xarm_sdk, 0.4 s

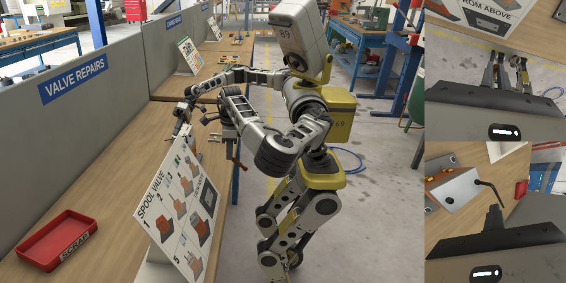R 554 -31 163, 27 73 -62, 4 64 77, 0. L 313 217 216, 0 0 -100, 0 -100 0, 11. Base. Camera 286 1079 742, 9 -87 -48, -100 -9 -1
right.set_servo_cartesian([553.7, -30.8, 163.0, 129.1, 8.5, 166.6])
right.set_gripper_position(0)
left.set_servo_cartesian([312.6, 217.5, 216.4, 179.8, 0.0, -0.1])
left.set_gripper_position(83)
base.move(0.0, 0.0, 0.0)

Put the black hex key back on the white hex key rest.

right.set_servo_cartesian([557.7, -27.4, 163.2, 128.2, 3.0, 176.6])
right.set_gripper_position(155)
left.set_servo_cartesian([312.8, 217.3, 217.0, 179.8, 0.0, -0.1])
left.set_gripper_position(0)
base.move(-0.1, 0.1, 0.0)
